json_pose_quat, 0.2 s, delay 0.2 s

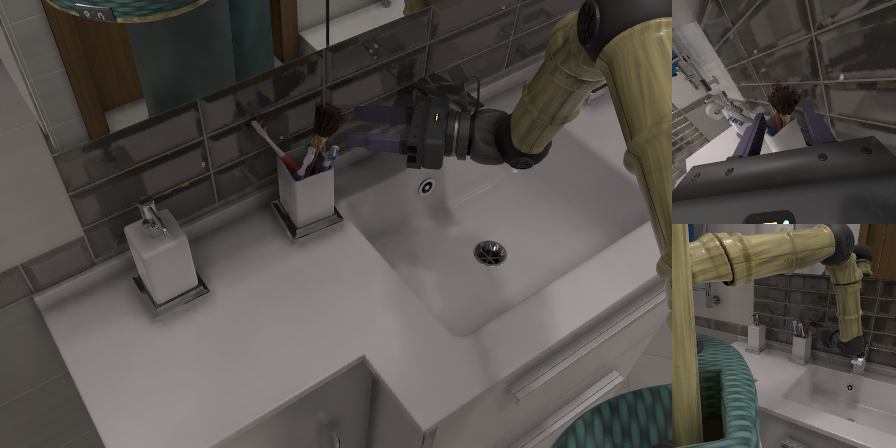R 430 -500 170, 100 1 -6, 0 -99 -12, 52. Camera 322 231 833, 12 -63 -76, -98 -19 0
{"arm": {"position": [0.430, -0.500, 0.170], "rotation": [0.045, -0.728, 0.041, -0.683], "gripper": 0.052}}

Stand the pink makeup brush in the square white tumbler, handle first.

{"arm": {"position": [0.388, -0.499, 0.209], "rotation": [0.008, -0.725, 0.080, -0.684], "gripper": 0.060}}
